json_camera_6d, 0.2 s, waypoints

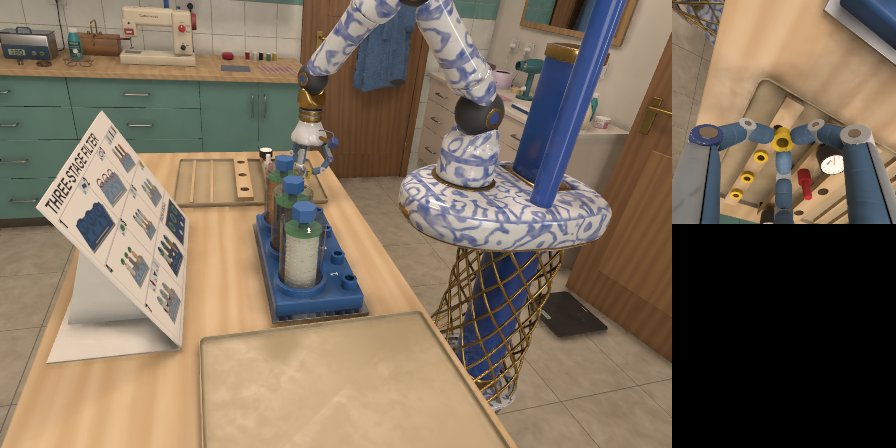R -78 -132 1209, -9 87 48, -97 3 -25, 20, tips 0 -21 132, 15 8 132, -15 8 132. Base. Camera 552, 9 -87 -49
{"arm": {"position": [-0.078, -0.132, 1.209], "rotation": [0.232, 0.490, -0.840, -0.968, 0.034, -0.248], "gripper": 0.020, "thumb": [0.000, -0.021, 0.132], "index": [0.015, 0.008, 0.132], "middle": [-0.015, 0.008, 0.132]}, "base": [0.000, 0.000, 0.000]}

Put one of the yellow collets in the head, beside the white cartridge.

{"arm": {"position": [-0.060, -0.112, 1.159], "rotation": [0.316, 0.485, -0.815, -0.944, 0.077, -0.320], "gripper": 0.005, "thumb": [0.000, -0.018, 0.130], "index": [0.009, 0.006, 0.129], "middle": [-0.010, 0.006, 0.129]}, "base": [0.000, 0.000, 0.000]}
